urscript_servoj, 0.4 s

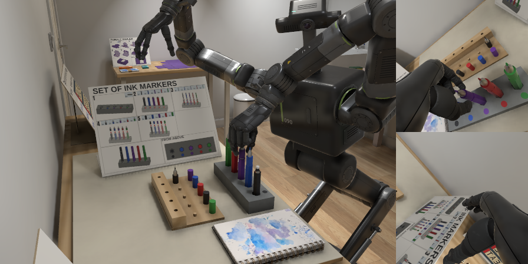R joints 141 62 -74 97 -87 107 -145, 449 -339 372, 0 0 -100, 100 0 0, 96, tips 15 -12 123, 21 106 124, 4 106 125, -13 107 122, -28 104 102. L joints 167 17 -130 133 88 -43 98, 400 38 140, 0 0 -100, -98 22 0, 12, tips 15 -28 124, 15 -66 126, 6 -44 74, -10 -40 66, -21 -39 60. Torso joints 150. Base. Camera 1026 709 536, -54 -77 -35, -81 58 -2
servoj([2.4607, 1.0838, -1.2907, 1.6913, -1.5201, 1.8703, -2.5249]) # right
rq_move(0) # right
set_thumb([0.015, -0.012, 0.123]) # right
set_index([0.021, 0.106, 0.124]) # right
set_middle([0.004, 0.106, 0.125]) # right
set_ring([-0.013, 0.107, 0.122]) # right
set_little([-0.028, 0.104, 0.102]) # right
servoj([2.9076, 0.3019, -2.2649, 2.3209, 1.5323, -0.7531, 1.7097]) # left
rq_move(223) # left
set_thumb([0.015, -0.028, 0.124]) # left
set_index([0.015, -0.066, 0.126]) # left
set_middle([0.006, -0.044, 0.074]) # left
set_ring([-0.010, -0.040, 0.066]) # left
set_little([-0.021, -0.039, 0.060]) # left
set_torso([0.150])
set_base([0.000, 0.000, 0.0000])

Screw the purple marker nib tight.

servoj([2.4624, 1.0819, -1.2900, 1.6902, -1.5198, 1.8716, -2.5239]) # right
servoj([2.6534, 0.1409, -1.9824, 2.0931, 1.8065, -1.4739, 2.4025]) # left
set_thumb([0.015, -0.028, 0.125]) # left
set_index([0.015, -0.065, 0.126]) # left
set_ring([-0.010, -0.040, 0.065]) # left
set_base([0.000, 0.000, -0.0002])
